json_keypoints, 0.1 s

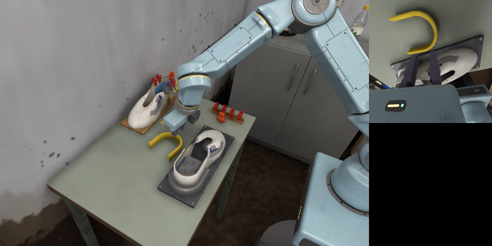R 596 111 90, 17 -2 -99, -15 -99 0, 25. Camera 322 631 638, 33 -66 -67, -87 -49 5
{"arm": {"points": [575.6, 114.3, 208.6, 599.1, 133.6, 90.4, 592.2, 89.2, 90.3]}}

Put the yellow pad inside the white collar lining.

{"arm": {"points": [606.9, 84.2, 195.9, 613.6, 106.1, 76.0, 606.5, 61.7, 75.9]}}
